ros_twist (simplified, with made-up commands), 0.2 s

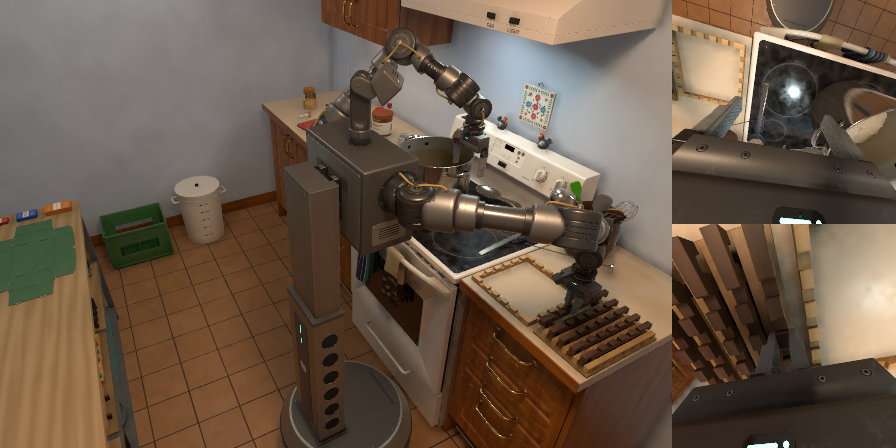R 524 -484 970, -1 0 -100, 2 100 0, 15. L 457 -31 1271, 0 0 -100, 0 100 0, 110. Base. Camera -607 -1103 2000, 39 74 -55, 88 -47 -1

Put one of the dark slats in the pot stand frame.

right_twist: {linear: {x: -0.012, y: 0.173, z: 0.038}, angular: {x: 0.00, y: 0.00, z: 0.00}}
right_gripper: {position: 0.000}
left_twist: {linear: {x: 0.000, y: 0.000, z: 0.000}, angular: {x: 0.00, y: 0.00, z: 0.00}}
left_gripper: {position: 0.110}
cmd_vel: {linear: {x: 0.000, y: 0.000}, angular: {z: 0.00}}
